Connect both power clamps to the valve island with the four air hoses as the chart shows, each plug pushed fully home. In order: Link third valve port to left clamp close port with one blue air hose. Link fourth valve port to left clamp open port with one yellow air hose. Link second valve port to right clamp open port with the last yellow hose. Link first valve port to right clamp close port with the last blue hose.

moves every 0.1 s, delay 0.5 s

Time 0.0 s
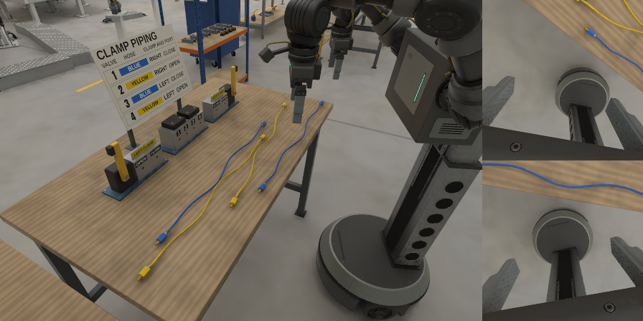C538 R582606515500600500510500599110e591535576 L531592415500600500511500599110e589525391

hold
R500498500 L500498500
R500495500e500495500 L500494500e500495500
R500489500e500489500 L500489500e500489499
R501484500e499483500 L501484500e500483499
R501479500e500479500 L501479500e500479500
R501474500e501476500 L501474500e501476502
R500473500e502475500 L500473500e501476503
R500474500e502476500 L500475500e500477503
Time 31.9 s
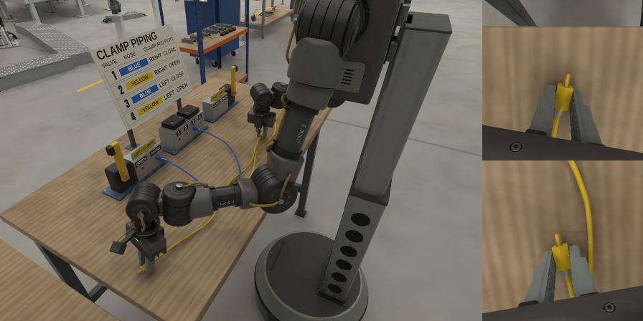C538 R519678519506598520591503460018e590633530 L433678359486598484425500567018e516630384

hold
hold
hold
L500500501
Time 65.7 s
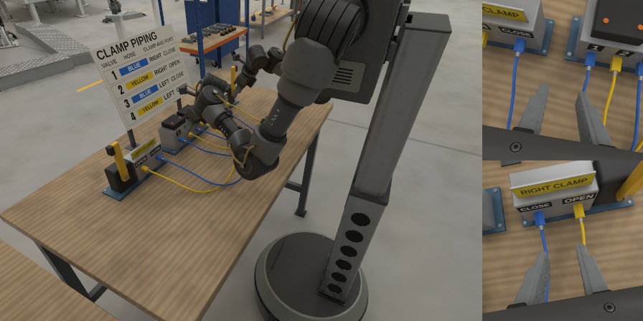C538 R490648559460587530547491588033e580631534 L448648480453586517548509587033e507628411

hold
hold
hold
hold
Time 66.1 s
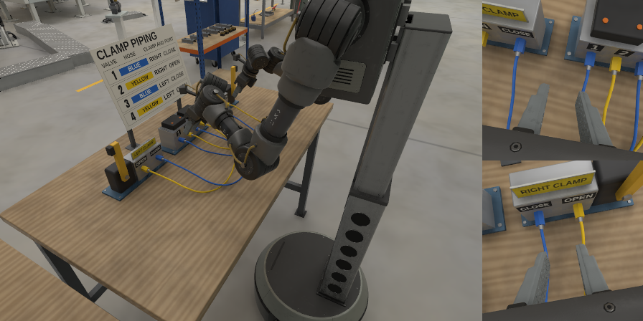C538 R491648559460587530547491588033e580631534 L448648480453586517548509587033e507628412

hold
hold
hold
hold
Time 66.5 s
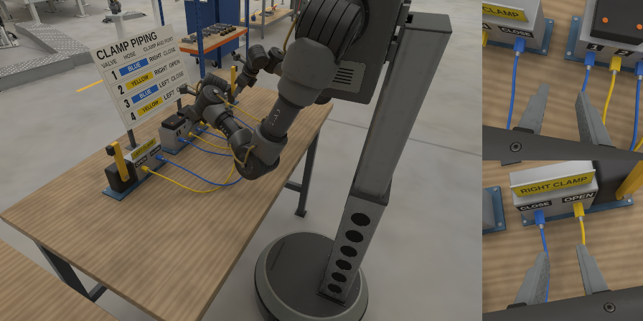C538 R491648559460587530547491588033e580631534 L448648480453586517548509587033e507628412

hold
hold
hold
hold
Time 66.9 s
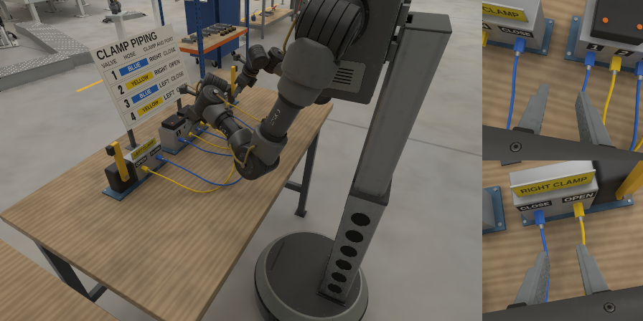C538 R491648559460587530547491588033e580631534 L448648480453586517548509587033e507628412

hold
hold
hold
hold
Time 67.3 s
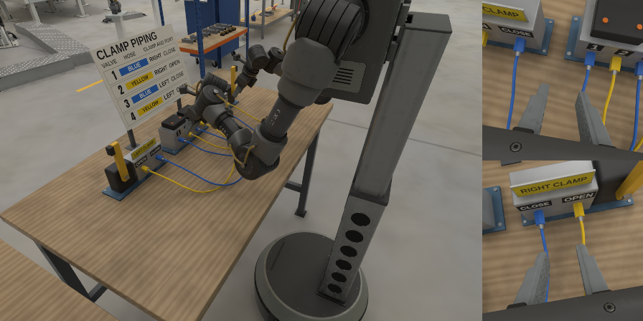C538 R491648559460587530547491588033e580631534 L448648480453586517548509587033e507628412

done
